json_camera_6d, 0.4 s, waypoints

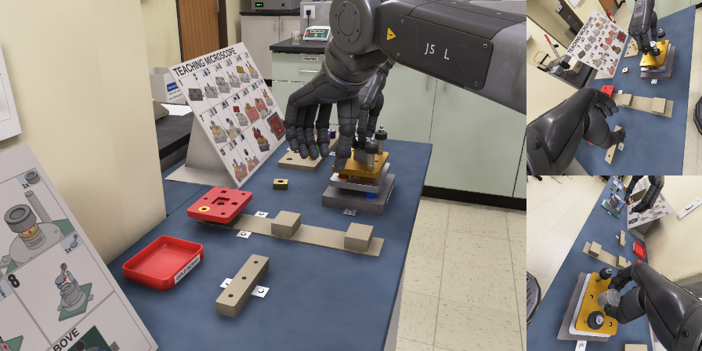R 205 -72 948, 2 92 40, -61 33 -72, 27, tips 14 24 124, 24 65 125, 6 67 126, -10 43 55, -22 42 50. L 95 -30 662, 2 92 40, 38 36 -85, 36, tips 15 -21 124, 21 -72 125, 4 -72 125, -12 -73 122, -27 -75 109. Base. Camera 439, -2 -92 -40
{"right": {"position": [0.205, -0.072, 0.948], "rotation": [0.792, 0.234, -0.564, -0.610, 0.328, -0.721], "gripper": 0.027, "thumb": [0.014, 0.024, 0.124], "index": [0.024, 0.065, 0.125], "middle": [0.006, 0.067, 0.126], "ring": [-0.010, 0.043, 0.055], "little": [-0.022, 0.042, 0.050]}, "left": {"position": [0.095, -0.030, 0.662], "rotation": [0.924, -0.172, 0.340, 0.380, 0.359, -0.852], "gripper": 0.036, "thumb": [0.015, -0.021, 0.124], "index": [0.021, -0.072, 0.125], "middle": [0.004, -0.072, 0.125], "ring": [-0.012, -0.073, 0.122], "little": [-0.027, -0.075, 0.109]}, "base": [0.000, 0.000, 0.000]}

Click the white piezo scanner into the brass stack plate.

{"right": {"position": [0.204, -0.076, 0.947], "rotation": [0.791, 0.233, -0.565, -0.611, 0.330, -0.720], "gripper": 0.012, "thumb": [0.015, 0.033, 0.122], "index": [0.023, 0.062, 0.124], "middle": [0.006, 0.061, 0.124], "ring": [-0.010, 0.044, 0.055], "little": [-0.022, 0.042, 0.050]}, "left": {"position": [0.095, -0.030, 0.662], "rotation": [0.924, -0.172, 0.340, 0.381, 0.358, -0.853], "gripper": 0.036, "thumb": [0.015, -0.021, 0.124], "index": [0.021, -0.072, 0.125], "middle": [0.004, -0.072, 0.125], "ring": [-0.012, -0.073, 0.122], "little": [-0.027, -0.075, 0.109]}, "base": [0.000, 0.000, 0.000]}
